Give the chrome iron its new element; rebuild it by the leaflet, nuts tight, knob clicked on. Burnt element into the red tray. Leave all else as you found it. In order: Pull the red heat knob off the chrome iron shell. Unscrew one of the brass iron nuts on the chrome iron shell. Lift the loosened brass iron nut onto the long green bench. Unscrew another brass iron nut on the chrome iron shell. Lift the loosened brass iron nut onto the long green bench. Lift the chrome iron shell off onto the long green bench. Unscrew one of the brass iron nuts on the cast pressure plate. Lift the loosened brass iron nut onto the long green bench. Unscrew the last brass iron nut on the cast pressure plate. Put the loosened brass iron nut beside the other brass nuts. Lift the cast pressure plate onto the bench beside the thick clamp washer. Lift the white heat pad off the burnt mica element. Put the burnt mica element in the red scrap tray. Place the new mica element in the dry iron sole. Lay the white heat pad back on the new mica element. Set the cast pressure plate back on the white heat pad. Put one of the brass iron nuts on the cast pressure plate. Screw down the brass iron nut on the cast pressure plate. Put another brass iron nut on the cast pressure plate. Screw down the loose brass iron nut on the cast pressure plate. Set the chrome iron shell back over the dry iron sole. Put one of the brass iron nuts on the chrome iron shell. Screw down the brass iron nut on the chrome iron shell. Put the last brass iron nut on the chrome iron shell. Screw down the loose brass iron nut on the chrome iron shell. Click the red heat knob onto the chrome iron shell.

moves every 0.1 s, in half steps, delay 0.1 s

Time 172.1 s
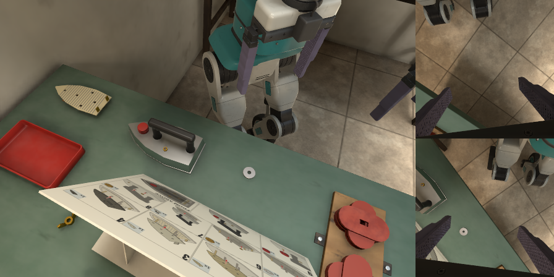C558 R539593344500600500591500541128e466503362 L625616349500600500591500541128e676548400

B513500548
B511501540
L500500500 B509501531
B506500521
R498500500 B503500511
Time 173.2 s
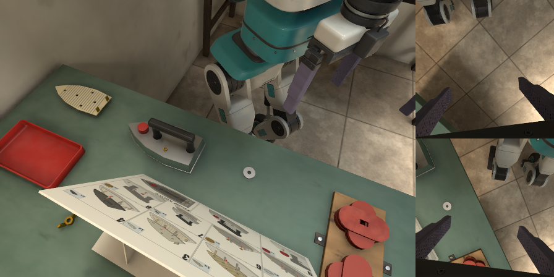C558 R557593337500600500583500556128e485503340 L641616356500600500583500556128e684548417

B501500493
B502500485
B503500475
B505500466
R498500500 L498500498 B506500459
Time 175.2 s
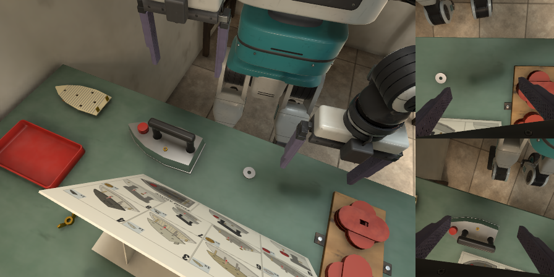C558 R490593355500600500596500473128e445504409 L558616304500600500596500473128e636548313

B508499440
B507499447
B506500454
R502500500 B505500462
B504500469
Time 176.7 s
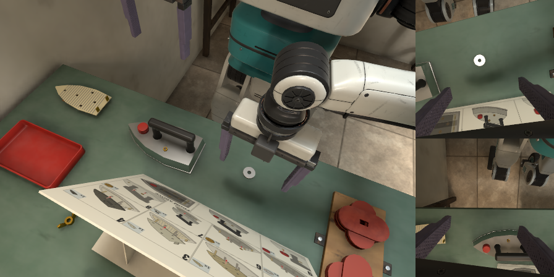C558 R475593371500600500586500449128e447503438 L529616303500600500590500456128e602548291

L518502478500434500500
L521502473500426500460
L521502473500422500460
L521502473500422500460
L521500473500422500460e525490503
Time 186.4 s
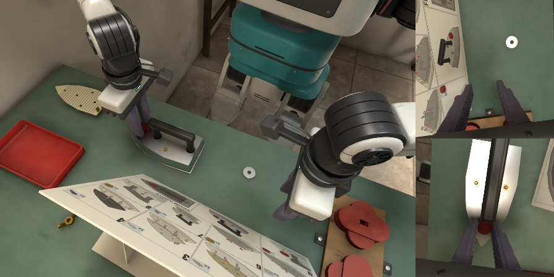C558 R463631338500600500461500408026e430543403 L541617287500600500539500592046e617548292

R500490500
hold
hold
hold
R500492500
R498482500
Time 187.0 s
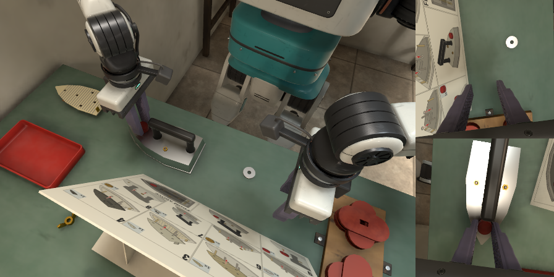C558 R463630338500600500461500408026e430543403 L542617287500600500539500592046e617547292

R482474500
R460476503
R431498503
R408524502
R398544502
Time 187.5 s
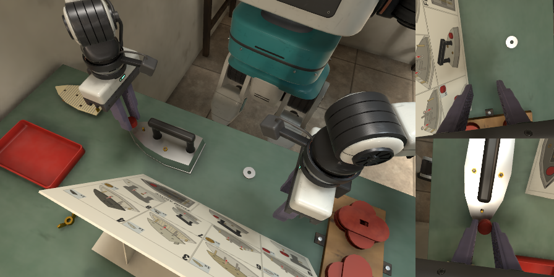C558 R454625338500600500461500408026e429542407 L542617287500600500539500592046e617547292

R402554503e492524518
R431556503e495520507
R459550501
R482536500
R496520499498500500519
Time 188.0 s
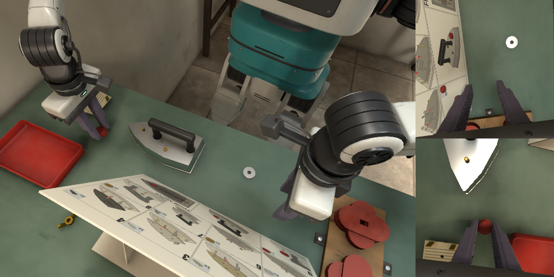C558 R433639339501600501461501408026e427549410 L541617287500600500539500592046e617547292

hold
hold
R500502500
hold
hold
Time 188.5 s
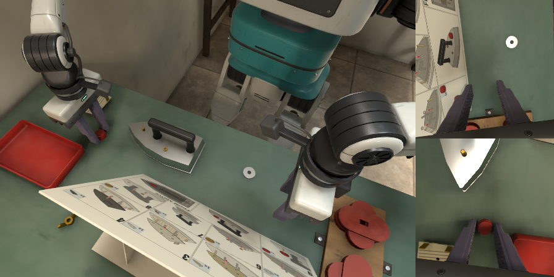C558 R432641339501600500461500408044e427551410 L542617287500600500539500592046e617547292

hold
hold
R500482500
R502464502500498500471
R510454508500492500500
R522454516500482500500
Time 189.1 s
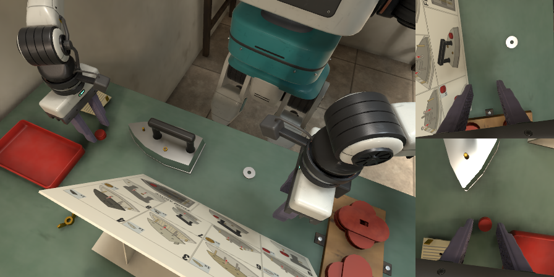C558 R433636339501600500462500407045e427549411 L542617287500600500539500592046e617547292

R537464527500468502500
R553478536500454502500
R563486537500444500500
R571488534500438500500e499490516
R575492525500436500500e501488504
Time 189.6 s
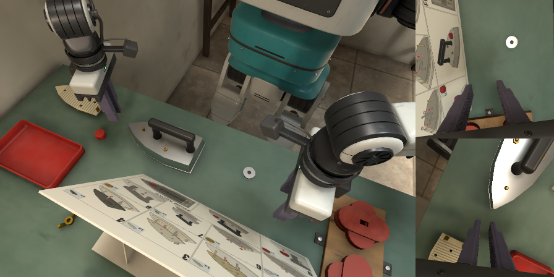C558 R446629347499600499501499400016e426546418 L541617287500600500539500592046e617547292

R577496514500436500500e503492487
R576496500500434500500e506492470
R576496490500434502500e509488457
R575496480500436502500
R574496472500438502500
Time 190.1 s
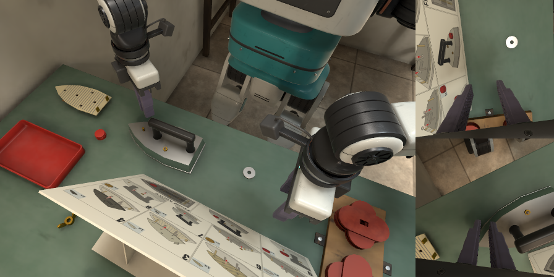C558 R467627349499600497560499420016e427543413 L541617287500600500539500592046e617547292

R570496464500440500500
R563498460498444500500
R548502465498458500500
R531506475500474500500
R514504487500488500500
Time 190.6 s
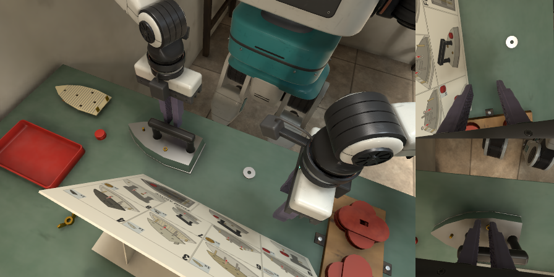C558 R483627339499600497591500458016e433542396 L542617287500600500539500592046e617548292

R503502497
hold
hold
R500502500500510500500
R500502500500520500500
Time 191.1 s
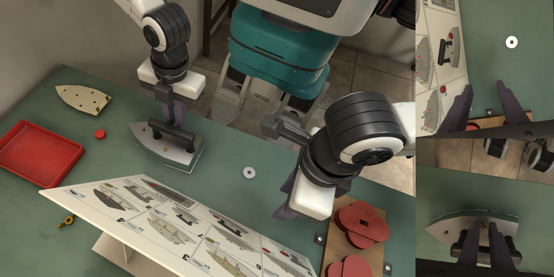C558 R484628338499600496592500460016e435543393 L541617287500600500539500592046e617548292

R500502498500522500500
R500502498500522500500e503490497
R500502500500524500500
R502502500500524500500
R502502500500524500500
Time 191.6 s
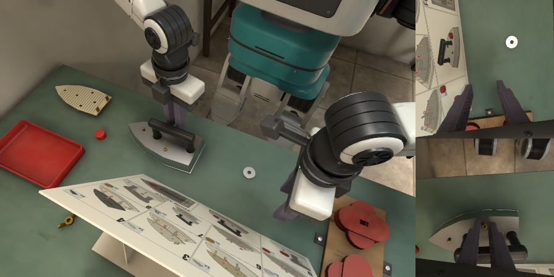C558 R484628338498600497581500441016e435541393 L542617287500600500539500592046e617548292

R502502498500524500500
R502502498500522500500
R502504500500520500500
R500516500500514500500
R500524500500504500484
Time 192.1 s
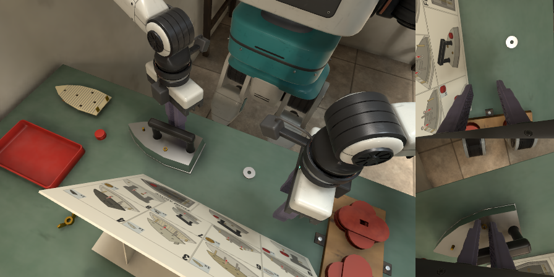C558 R485629338497600497567500426016e436542391 L542617287500600500539500592046e617548292

R500518500
hold
R500500500
hold
hold
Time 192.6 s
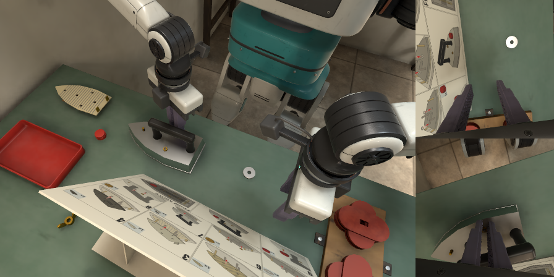C558 R485632338497600498566500425010e436543391 L542617287500600500539500592046e617548292

R500500500500492500500
R498500500498452500500
R495500503498408500500
R495500503500388500500e489504517
R495500503502392500510
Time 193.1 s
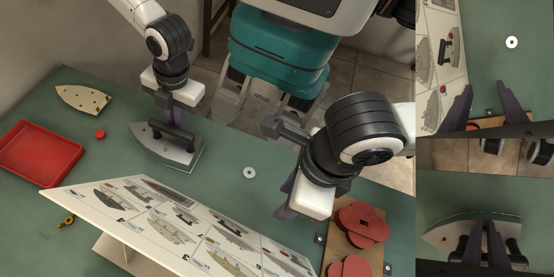C558 R484632338499600495593499464009e435544393 L541617287500600500539500592046e617548292

R496500501500432502506
R498500500500476502500
hold
hold
hold
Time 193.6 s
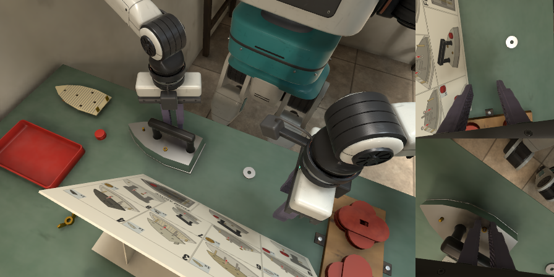C558 R483632338500600496600500504015e434545394 L542617287500600500539500592046e617547292

R500500500500508500500
R502500500500550500500
R506500499500594500500e506490490
R508500498500612500500
R505500497500608500485
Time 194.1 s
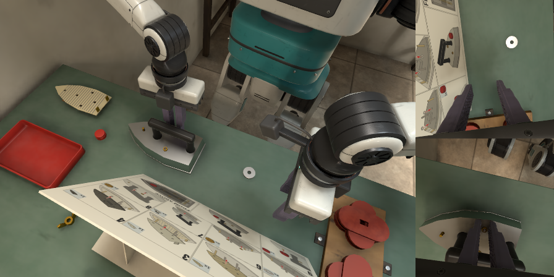C558 R484632338498600496591500458015e434544393 L542617287500600500539500592046e617547292

R502500498500568500500
R500500500500524498500
hold
hold
hold
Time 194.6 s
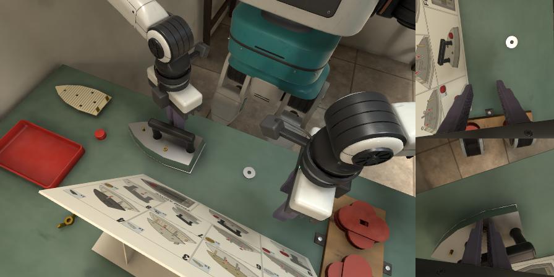C558 R485632338498600497566499425009e435544391 L542617287500600500539500592046e617547292

R500500500500492500500
R498500502500450500500e499496504
R495500503500406500500
R495500503500388502500
R494500501500392502510
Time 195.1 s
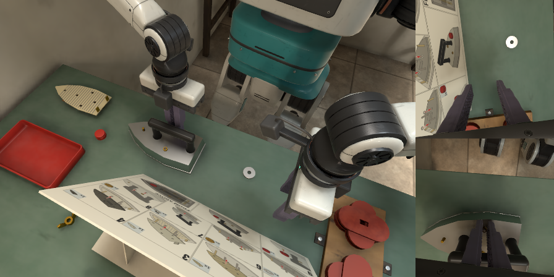C558 R484632338499600496593499464009e435544393 L542617287500600500539500592046e617547292

R496500501500432500506
R498500500500476500500
hold
hold
hold
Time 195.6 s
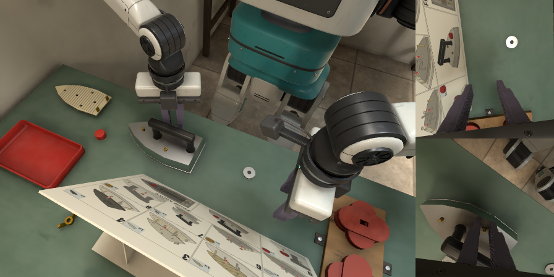C558 R483632338501600496600499505015e433546394 L542617287500600500539500592046e617548292

R500498500500510500500
R502498500500550500500e507490492
R506500499500594500500
R507500496500612500500
R505500497500608500492e509492486
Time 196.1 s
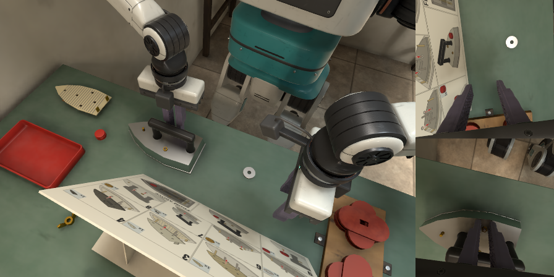C558 R484632338499600496591500458015e434544393 L542617287500600500539500592046e617547292

R502500498500568500500
R500500500500524500500
R500500500
hold
hold
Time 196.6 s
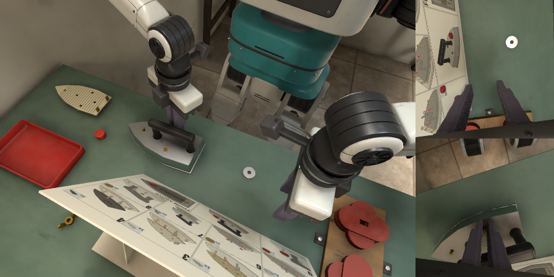C558 R485632338497600497566500425010e436543391 L542617287500600500539500592046e617547292

R500500500500492500500
R496500501500450500497
R495500503500406500497
R494500501500388500497e491504514
R494500501500392500506
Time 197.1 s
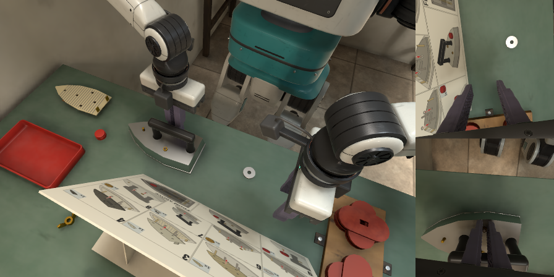C558 R484632338499600496593499464009e435544393 L542617287500600500539500592046e617547292

R496500501500432500500
R498500500500486502500
R502500500500546502500
R506500499500592500500e510488488
R505500497500612500500
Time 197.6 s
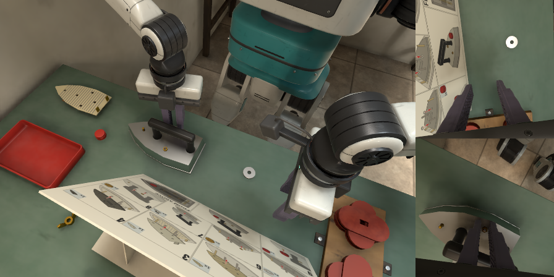C558 R484632338499600496598500478015e434545394 L542617287500600500539500592046e617547292

R505500497500608500492
R503500497500568500500
R502500500500524500500
hold
hold
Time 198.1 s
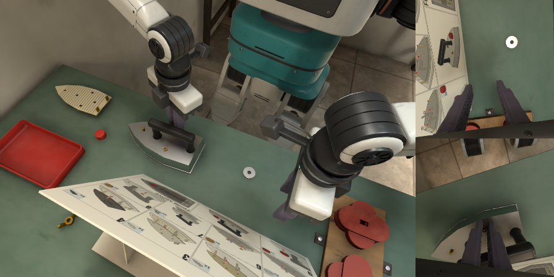C558 R484632338497600497566500425010e436543391 L541617287500600500539500592046e617548292

hold
R500500500500492500496
R498500502500450500500
R497500503500406500500
R495500503500388500500e489504517
R494500501500392500510
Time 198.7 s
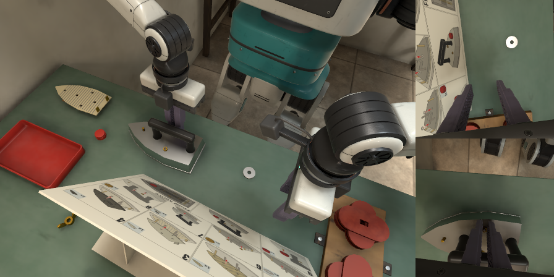C558 R484632338499600496593500464009e435544392 L541617287500600500539500592046e617548292

R496500501500434500506
R498500500500478500500
hold
hold
hold
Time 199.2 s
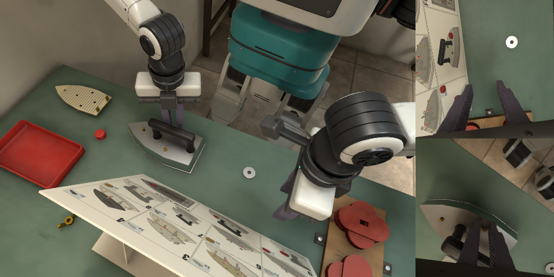C558 R483632338501600496600499504015e433545394 L542617287500600500539500592046e617548292

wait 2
R502500500500550502500
R506500499500598502500e509488486
R508500498500614500500
R505500497500608500492
R503500497500568500500
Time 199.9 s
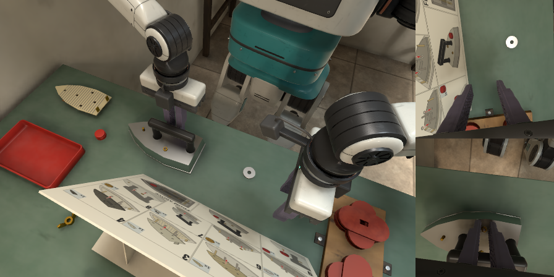C558 R484632338498600496585500448015e435544392 L542617287500600500539500592046e617547292

R502500500500524500500
hold
hold
hold
R500500500500492498500
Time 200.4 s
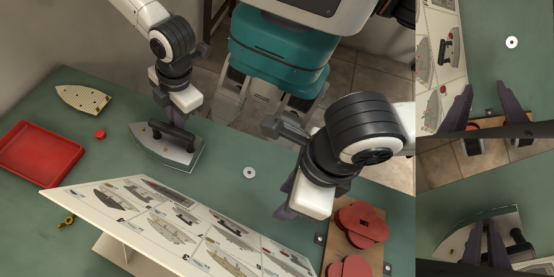C558 R485632338496600497566500425010e436544390 L541617287500600500539500592046e617547292

R498500500500450498496e497498507
R497500503500406500500
R494500501500388500504
R494500501500392500510
R496500501500432502506
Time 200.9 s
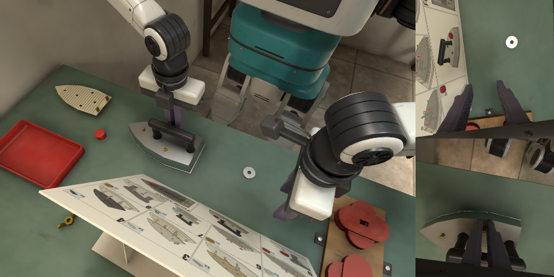C558 R484632338499600496597500474009e434545393 L542617287500600500539500592046e617548292

R498500500500486502500e500496500
R502500500500546500500
R506500499500592500500e506490490
R506500499500612500500
R505500497500610500492
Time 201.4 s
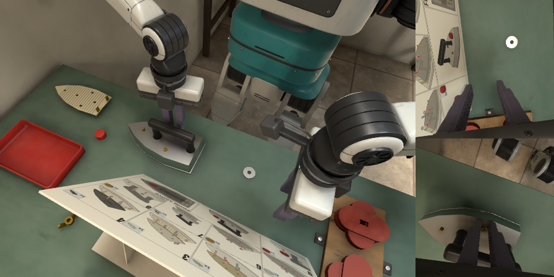C558 R484632338499600496595500468015e435544393 L541617287500600500539500592046e617547292

R503500497500568500500
R500500498500524500500
hold
R500500500500492500496
R498500500500450500500e499496504
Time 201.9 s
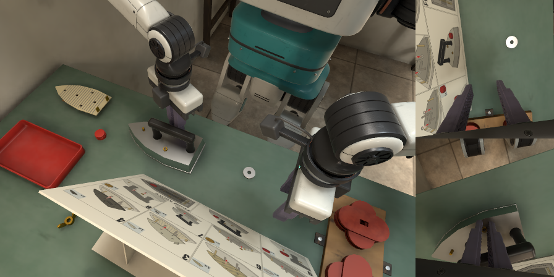C558 R485632338497600498566500425010e436544391 L542617287500600500539500592046e617547292

R497500503500406500500
R494500501498386500500
R494500501500392500510
R496500499500434500505
R498500500500486500500
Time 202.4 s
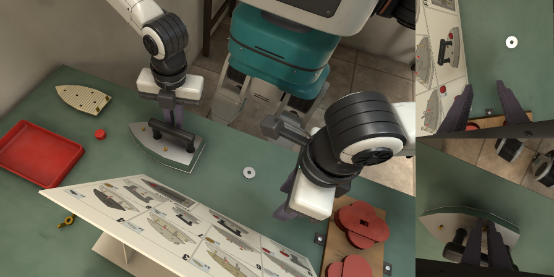C558 R484632338500600496600500494010e434545394 L541617287500600500539500592046e617548292

R502500500500546500500e507490492
R504500499500592500500
R505500497500612500500
R505500497500608500492
R503500497500568500500
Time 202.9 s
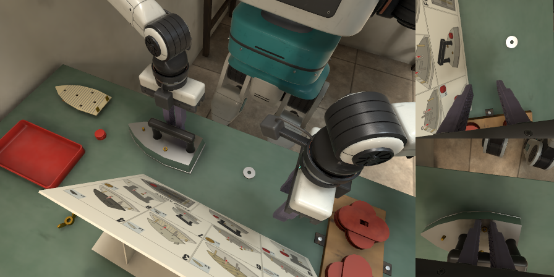C558 R484632338498600496586500448015e435544392 L542617287500600500539500592046e617547292

R502500500500524500500
hold
R500500500500492500497
R498500502500450500497e497496507
R497500503500406500497
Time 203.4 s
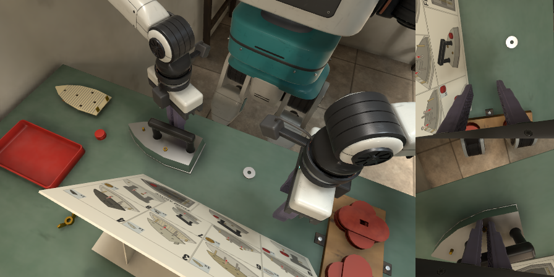C558 R484632338497600497568500426009e436544391 L541617287500600500539500592046e617547292

R495500503500386500500
R494500501500392500506e491504514
R496500501500434500500
R498500500500486500500
R502500500500546500500
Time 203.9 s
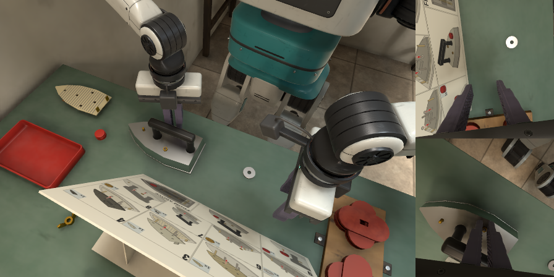C558 R483632338500600496600500502015e434545394 L541617287500600500539500592046e617547292

R506500499500592502500
R505500497500612500500e514488481
R505500497500608500492
R503500497500568500500
R502500500500524500500
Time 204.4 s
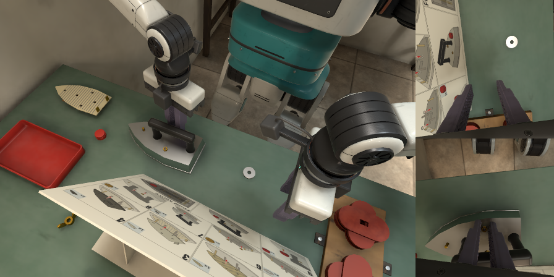C558 R484632338497600497574500432015e436543391 L542617287500600500539500592046e617547292

hold
R500498500500492500500
R498498502500450500500
R497498503500406500497
R495498503500386500497
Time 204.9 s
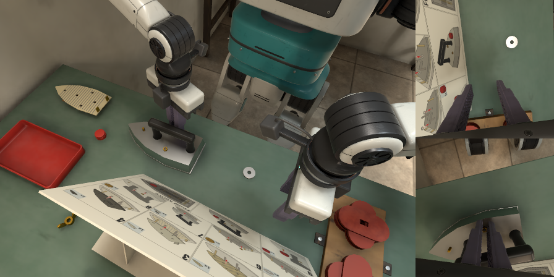C558 R484632338497600497577500436009e436543391 L542617287500600500539500592046e617547292

R494498501500392500506e491506514
R496500501500434500500
R498500500500486500500
R502500500500546500500
R504498499500592500500e510490488
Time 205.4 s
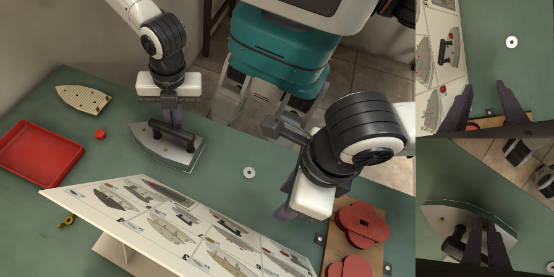C558 R483632338500600495600500501015e434545394 L542617287500600500539500592046e617547292

R506498499502612500500
R505500497502608500492
R503502497500568500500
hold
R500500500500504500500
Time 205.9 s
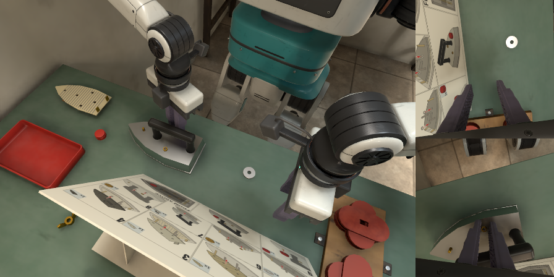C558 R485632338497600497567500426015e436544391 L542617287500600500539500592046e617548292

hold
R500500500
R500500500500490500500
R498500502500450500497e499496504
R495500503500406500497
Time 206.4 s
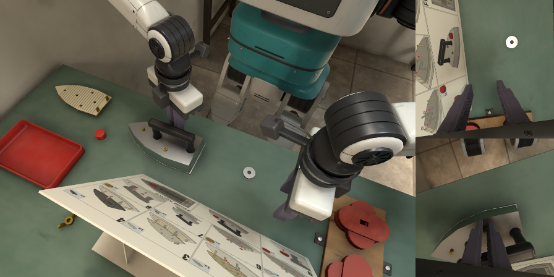C558 R485632338497600497568500426009e436544391 L542617287500600500539500592046e617548292

R495500503500386500497
R494500501500392500506
R496500501500434500500
hold
hold
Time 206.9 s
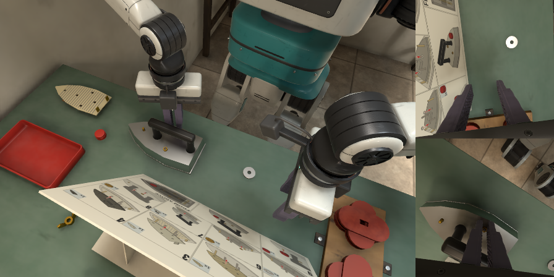C558 R483632338501600496600499502009e434545394 L541617287500600500539500592046e617548292

hold
hold
hold
hold
R502500500500548500500e507488492
R506500499500596500500
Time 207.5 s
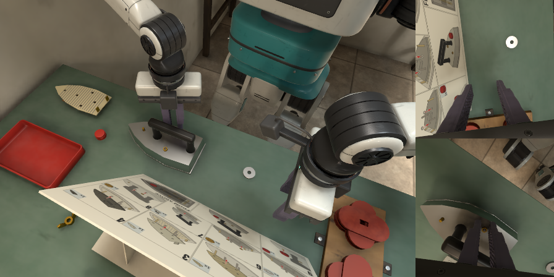C558 R483632338500600496600500498015e434545394 L541617287500600500539500592046e617548292

R507500496500614500500
R505500497500608500492
R503500497500568500500
R502500500500524500500
hold
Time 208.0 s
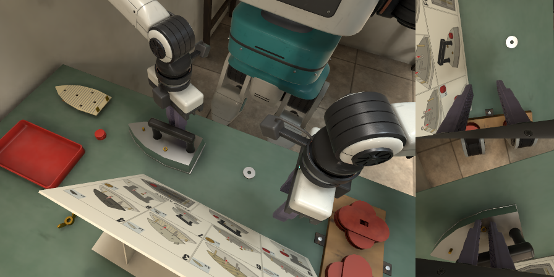C558 R485632337497600497566500425015e436544391 L542617287500600500539500592046e617547292

hold
hold
hold
hold
R500500500500492500500
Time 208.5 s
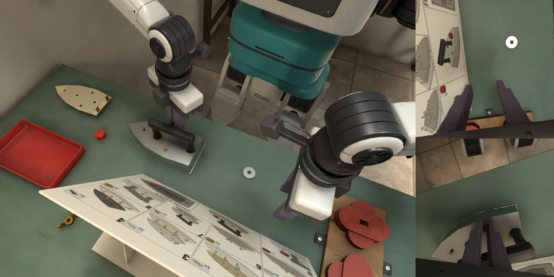C558 R485632338497600497566500425009e436544391 L541617287500600500539500592046e617547292

R498500500500450500497e495500507
R494500501500406500497
R494500501500388500497e489502517
R494500499500392500506
R496500499500432500500
